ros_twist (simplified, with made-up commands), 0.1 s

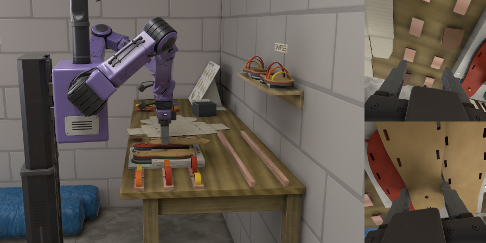R 349 69 73, 0 0 -100, -12 -99 0, 62. L 368 289 116, 0 -1 -100, 1 -100 1, 68. Base. Camera 96 -1624 520, 18 96 -21, 98 -19 0

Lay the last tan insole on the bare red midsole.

right_twist: {linear: {x: -0.118, y: 0.122, z: -0.005}, angular: {x: -0.01, y: -0.01, z: 0.04}}
right_gripper: {position: 0.049}
left_twist: {linear: {x: 0.056, y: 0.172, z: 0.021}, angular: {x: 0.01, y: -0.01, z: 0.08}}
left_gripper: {position: 0.068}
cmd_vel: {linear: {x: 0.000, y: 0.000}, angular: {z: 0.00}}
